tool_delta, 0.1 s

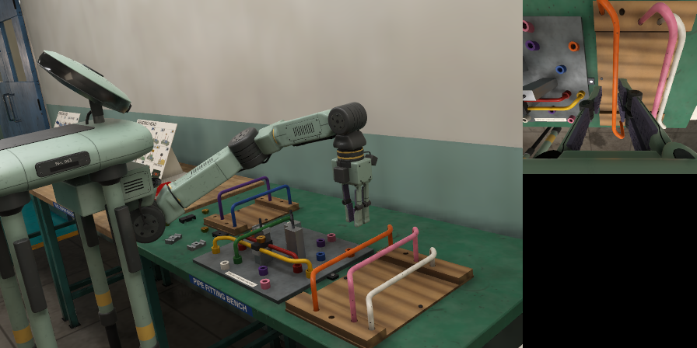R 170 483 1239, -1 100 0, 62 1 -78, 26. Base. Camera 652, -4 27 96, 99 13 0

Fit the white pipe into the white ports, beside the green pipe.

R502506512499501500500 B500500500
